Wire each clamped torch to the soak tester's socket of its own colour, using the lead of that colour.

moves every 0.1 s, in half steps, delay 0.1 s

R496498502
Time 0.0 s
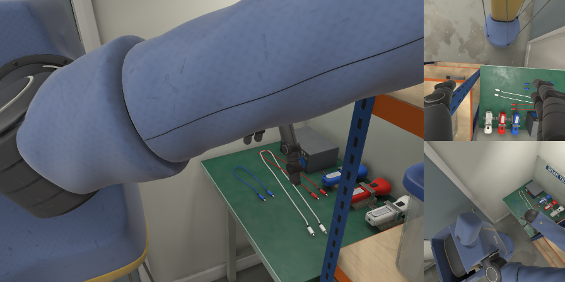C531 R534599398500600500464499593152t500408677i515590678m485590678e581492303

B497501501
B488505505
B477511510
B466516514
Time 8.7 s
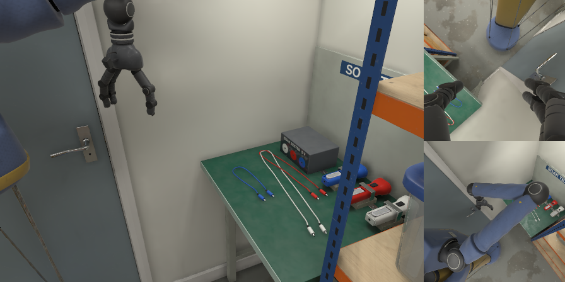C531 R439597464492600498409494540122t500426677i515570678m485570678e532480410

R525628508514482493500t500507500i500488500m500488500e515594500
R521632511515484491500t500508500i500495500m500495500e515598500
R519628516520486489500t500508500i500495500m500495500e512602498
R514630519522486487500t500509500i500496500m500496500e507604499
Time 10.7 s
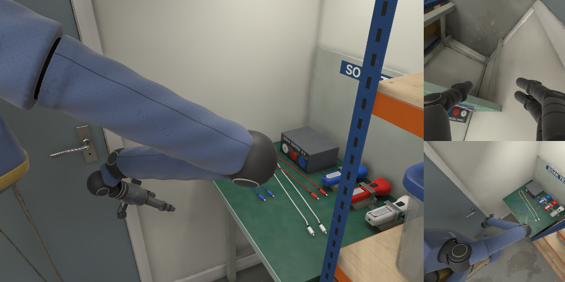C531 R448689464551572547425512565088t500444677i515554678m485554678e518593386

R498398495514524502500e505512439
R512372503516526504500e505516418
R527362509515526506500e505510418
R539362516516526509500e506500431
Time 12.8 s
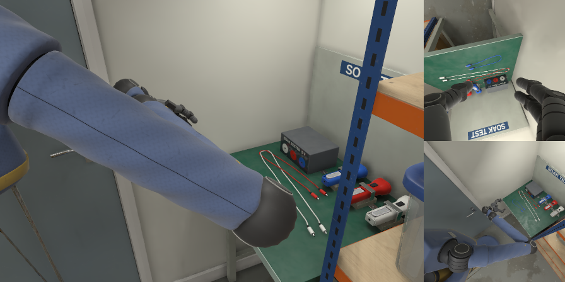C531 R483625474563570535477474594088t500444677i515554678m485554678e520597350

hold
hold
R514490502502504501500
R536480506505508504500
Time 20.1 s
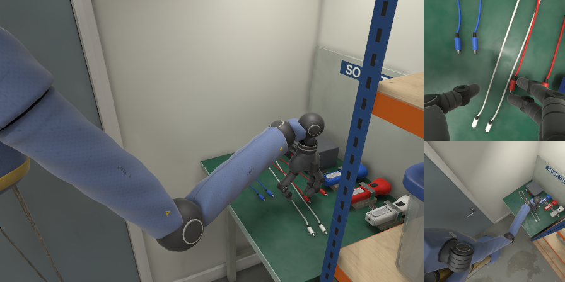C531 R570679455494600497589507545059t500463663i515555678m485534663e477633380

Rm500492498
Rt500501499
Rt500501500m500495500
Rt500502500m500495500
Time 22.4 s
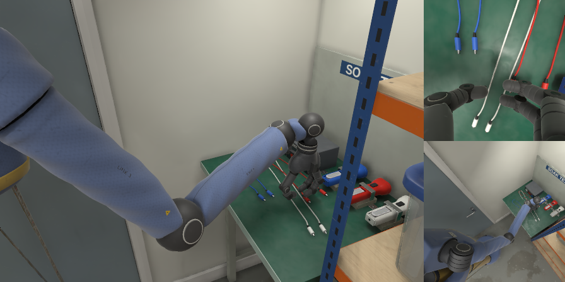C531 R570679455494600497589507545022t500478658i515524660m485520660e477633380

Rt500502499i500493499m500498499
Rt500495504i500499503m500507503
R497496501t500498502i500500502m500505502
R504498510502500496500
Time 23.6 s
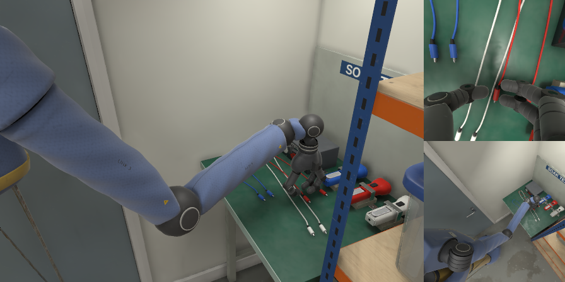C531 R575684463500600500589500545020t500478658i515521660m485520660e475632390

hold
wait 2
R499496497
hold
hold
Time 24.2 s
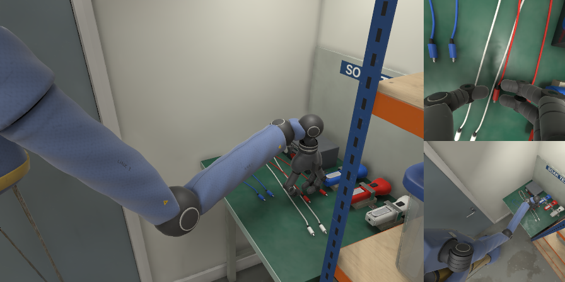C531 R576684463500600500589500545020t500478658i515521660m485520660e475632390

hold
R498498499500504500500
R502500501500510500500
R506502502500514500500
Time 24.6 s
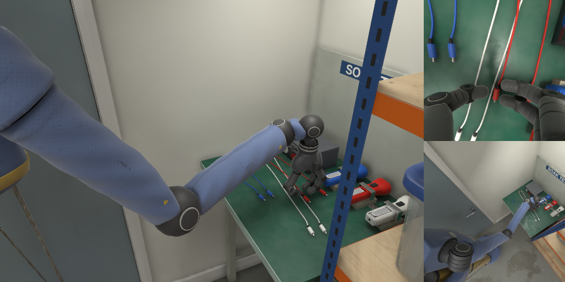C531 R576684463500600500590500543020t500478658i515521660m485520660e475632390

R507502505500514500500
R505502504498512499500
R501504503
R500504500
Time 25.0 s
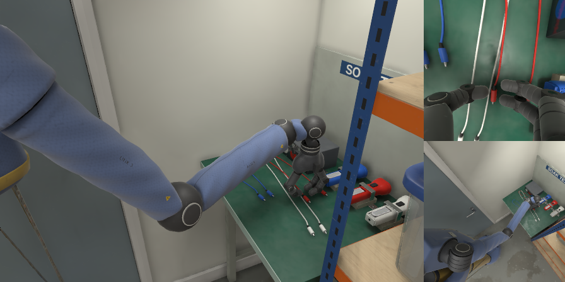C531 R577686464500600499594501535020t500478658i515521660m485520660e476630392

R498506499
R498506499
R496506498
R496504498
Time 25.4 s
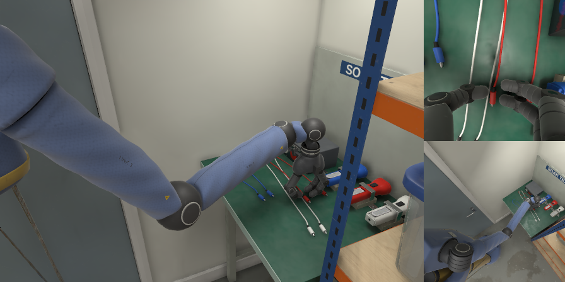C531 R578688464500600499594500535020t500478658i515521660m485520660e476630393

R496504500
R497504501
R498506499
R498506499
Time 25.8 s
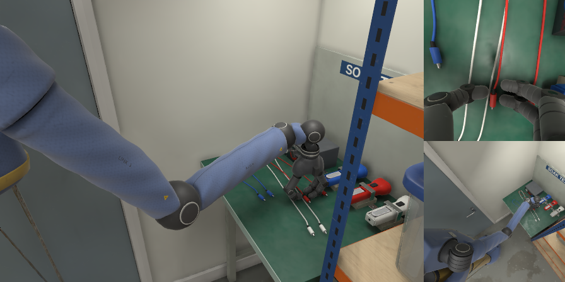C531 R578689464500600499594500535020t500478658i515520660m485520660e475631394

R498496499
hold
hold
R496496498
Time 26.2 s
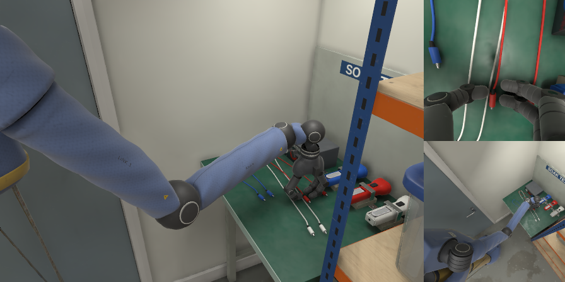C531 R578689464500600499594500535020t500478658i515520660m485520660e475630394

hold
hold
Rt500504500i500497500m500497500
Rt500505500i500495500m500495500
hold
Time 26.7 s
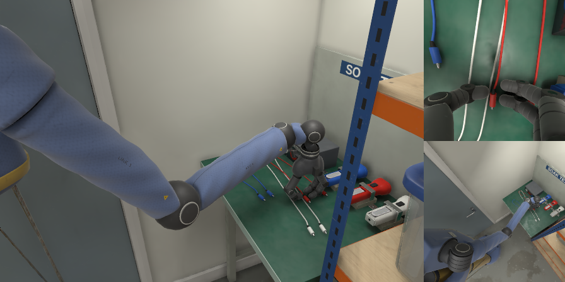C531 R578689464500600499594500535017t500480658i515519660m485519660e475631394

Rt500503500i500495500m500495500
R496498498t500503500i500496500m500495500
Ri500496500m500495500
Rt500503500i500495500m500501500
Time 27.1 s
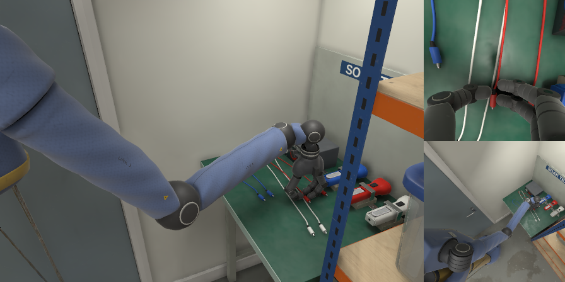C531 R577689464500600499594500535008t500484658i515514660m485514660e475631394

R498498499t500504500m500501500
Rt500499500i500495500
Rt500499500i500495500
Ri500495500
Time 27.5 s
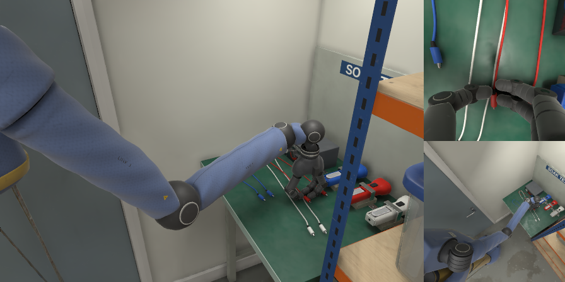C531 R577689464500600499594500535006t500485659i515511660m485515660e475631394

Ri500495500
Ri500495500
Rt500504499i500498499m500497499
Rt500512494i500492495m500491496
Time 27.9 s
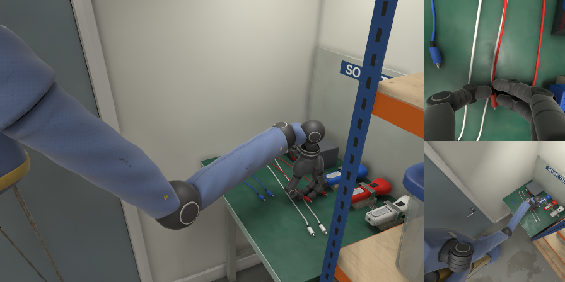C531 R578689464500600499594500535005t500483659i515506661m485515660e475631394

Rt500519489i500487491m500485492
Rt500520487i500484490m500483491
Rt500519487
Rt500519487
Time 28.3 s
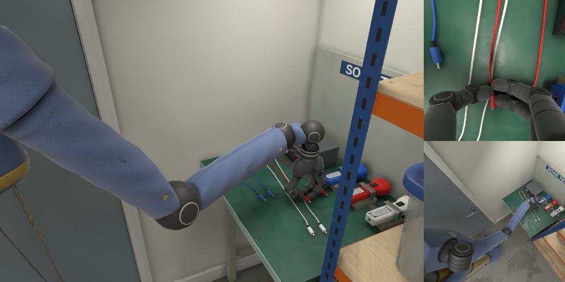C531 R577689464500600499594500535000t500487658i515504659m485512659e475631394

Ri500485491
hold
Rm500484492
Rt500520487i500485490
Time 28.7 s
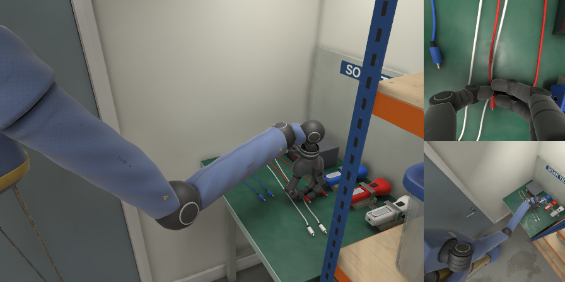C531 R577689464500600499594500535000t500487658i515504659m485512659e475631394

hold
hold
hold
hold
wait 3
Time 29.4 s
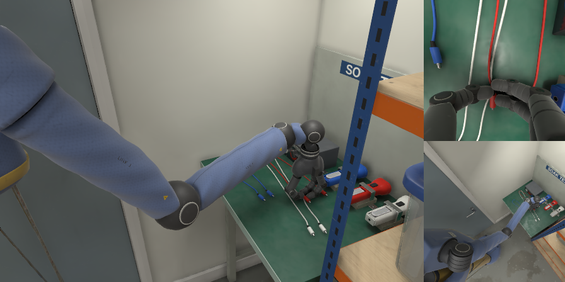C531 R577689464500600499594500535000t500487658i515504659m485512659e475631394

hold
hold
hold
R498490499
R498482499
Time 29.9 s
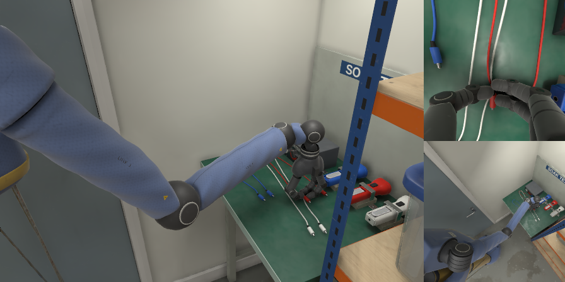C531 R577689464500600499594500535000t500487658i515504659m485512659e475631394

R498472499t500519488i500486491
R498466499t500515490i500488493m500487493
R496468498t500512493i500491495m500490495
R498474499t500509495i500493496m500492496
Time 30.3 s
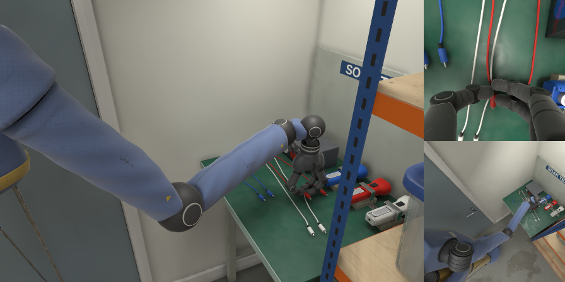C531 R578684464500600499594500535000t500488658i515504660m485512660e476630392

hold
R498492499t500510494i500492495
hold
hold
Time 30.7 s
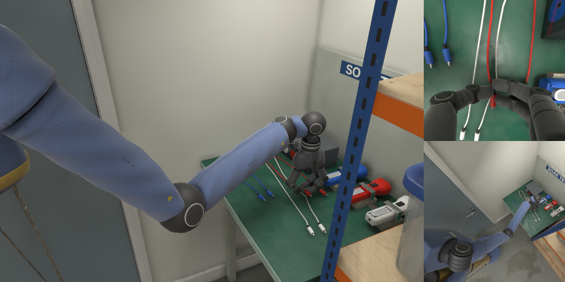C531 R578682464500600499594500535000t500487659i515505660m485512660e478630390

hold
hold
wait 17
R495474502503496497500
R493446508507492494500
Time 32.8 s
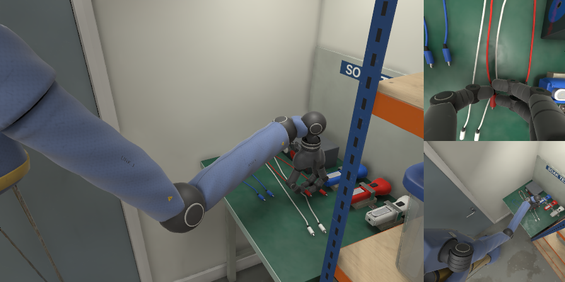C531 R578682464500600499594500535000t500487659i515505661m485512660e478630390

R488412519510482487500
R484394528513472477500t500511493i500491494m500490495
R481396537517460468500t500513492i500489493m500489494
R479412547520454461500t500515490i500488492m500487493
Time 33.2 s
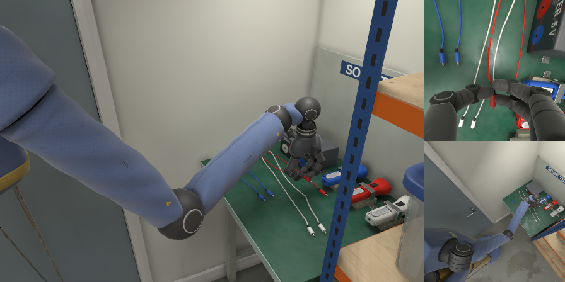C531 R576666468510599507588488546000t500487659i515505660m485512660e476632386

R476432553517452457500t500517489i500486491m500486492
R476448555512450455500t500518488i500485490m500484491
R475460561502446458500t500520486i500483489m500483490
R476468566493444465500
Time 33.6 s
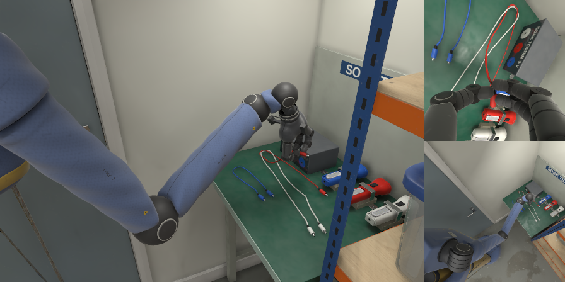C531 R572651479532591526558459570000t500488659i515505661m485512660e458640391

R479480569479444477500m500483490
R477494573470444488500
R483506569464444503500i500483488
R482518566462446515500
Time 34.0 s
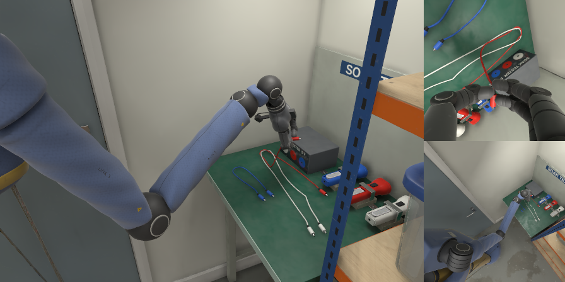C531 R568647494536589529517463592000t500488659i515505661m485512660e458639394

R485534563461450521500
R489556560462452525500
R494582552471458525500
R499598540479468520500
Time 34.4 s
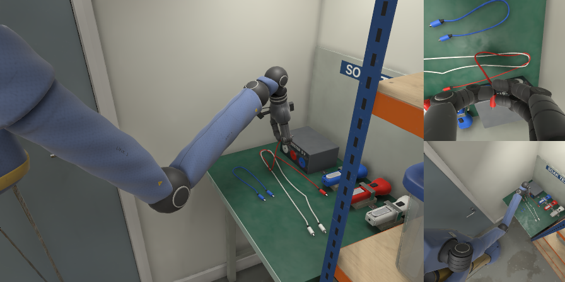C531 R565656508515598511483491598000t500488659i515505661m485512660e469628409

R503598525489480511500
R506582513496490505500
R505560504
R502538501
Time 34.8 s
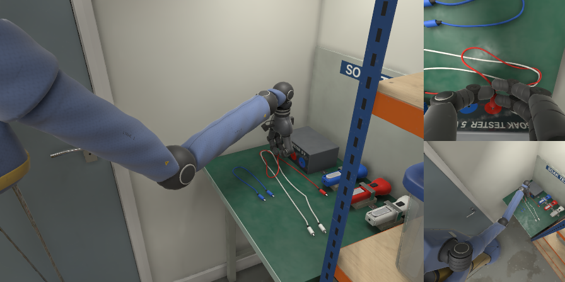C531 R565675514504600501467500594000t500488659i515505661m485512660e472620420

R500518500501500498500
R498504499t500519487i500484489m500484491
Rt500516490i500486492m500486493
Rt500512492i500489493m500489494
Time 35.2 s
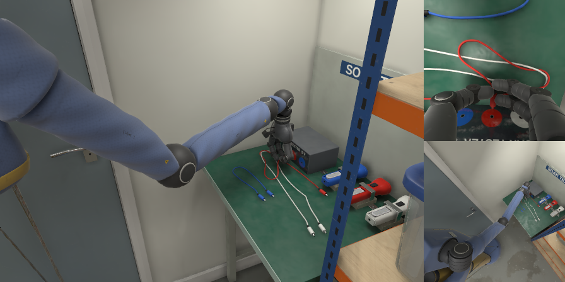C531 R566682514503600501466500594000t500488659i515505661m485512660e472620420

Rt500510494i500491495m500491496
hold
R502496501
R506494500500498500500
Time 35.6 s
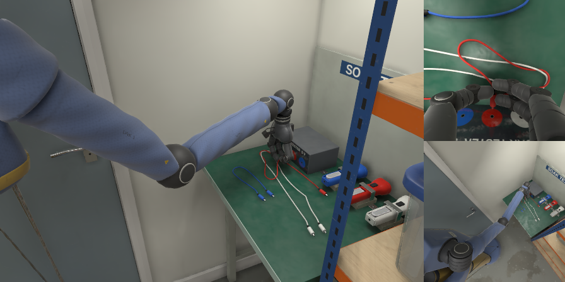C531 R566683514503600501466500594000t500487659i515505661m485512661e472620420

R508492501
R508492501500498500500
R508492501
R510494502
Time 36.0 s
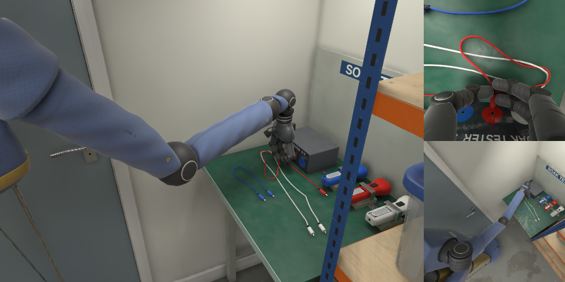C531 R568682515503600501465500594000t500487659i515505661m485512661e473619421

R507496503
R506496502
R504496502
R504494502
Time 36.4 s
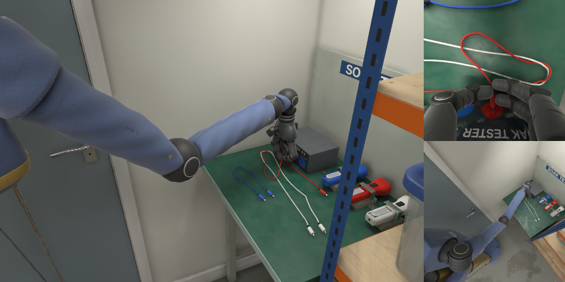C531 R570682516503600501465500594000t500487659i515505662m485512661e475617422

R506494502t500512492i500489493m500489494
R508494501t500514491i500487492m500488493
R510494502t500516489i500486490m500486492
R509496504t500518488i500484489m500484491
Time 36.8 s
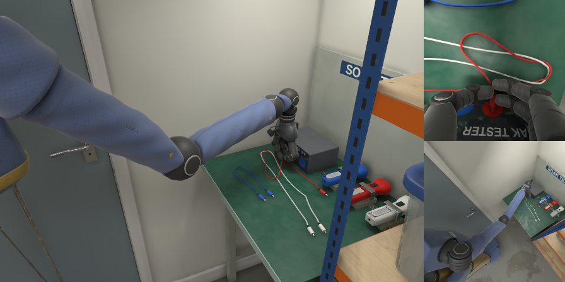C531 R571682516503600501465500594000t500487659i515505661m485512661e476616423

R511494505t500520486i500483488m500483490
R513494505t500521485i500482487m500482489
R516494504
R516494504
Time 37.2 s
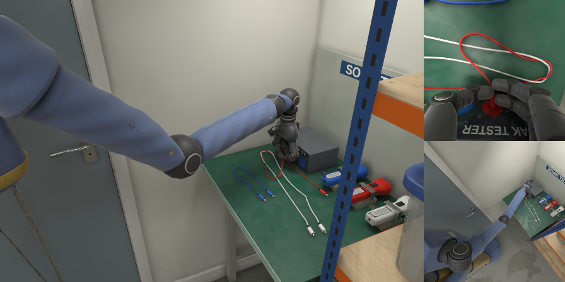C531 R572682516503600501465500594000t500487659i515505661m485511660e476615424

R514494503
R516494504
R519496506i500483488
R521496506
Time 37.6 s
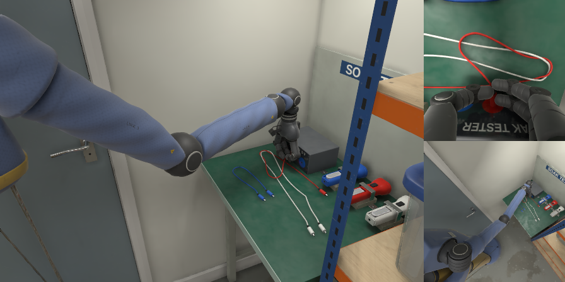C531 R573682517503600501465500594000t500487659i515504661m485511660e477614424

R498496499
hold
hold
hold
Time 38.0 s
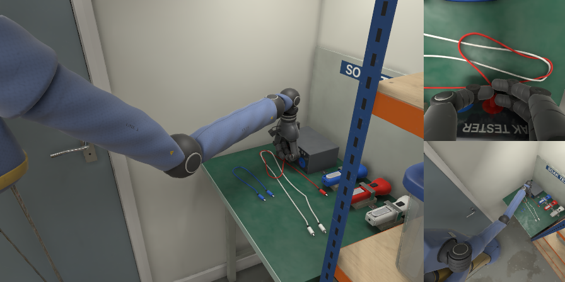C531 R572682516503600501465500594000t500487659i515504661m485511660e477614424

hold
hold
R499494497
R495494496
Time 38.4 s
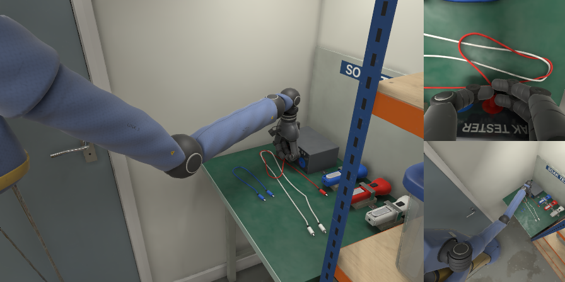C531 R572682516503600501465500594000t500488659i515504661m485511660e476615424

hold
hold
Rt500520486m500483490
Rt500514490i500490492m500488493
